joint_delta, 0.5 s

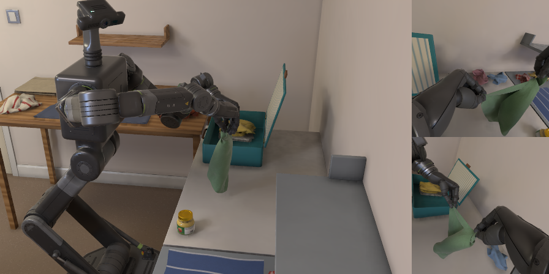R joints 126 51 -121 106 119 -30 1, 497 -123 323, 5 29 -96, 71 66 24, 0, tips 14 44 124, 22 49 125, 4 52 126, -12 47 122, -28 49 110. L joints 36 21 -23 120 37 -78 63, 495 46 259, 12 -72 -69, -99 -9 -8, 0, tips 15 -42 125, 21 -52 126, 3 -45 124, -13 -47 122, -28 -49 109. Torso joints 308. Base. Camera 648 -1471 951, -14 89 -44, 99 16 0

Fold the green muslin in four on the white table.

R547517431577214562947500t507538477i496477488m501487493r500500500l500500500 L560502471508476427505501t507460476i497525488m503510495r500500500l500500500 B500500500
